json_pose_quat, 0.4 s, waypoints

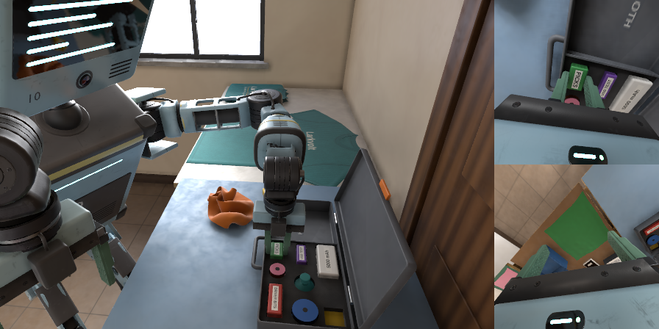R 487 -217 258, 0 0 -100, 0 100 0, 110. L 537 211 43, -1 1 -100, 87 50 0, 29. Base. Camera 818 -294 603, -51 70 -50, 81 59 0
{"right": {"position": [0.487, -0.217, 0.258], "rotation": [0.001, 0.000, -1.000, -0.001], "gripper": 0.110}, "left": {"position": [0.537, 0.211, 0.043], "rotation": [0.004, -0.502, -0.865, -0.002], "gripper": 0.029}, "base": [0.000, 0.000, 0.000]}

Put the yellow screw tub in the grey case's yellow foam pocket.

{"left": {"position": [0.538, 0.212, 0.061], "gripper": 0.044}}
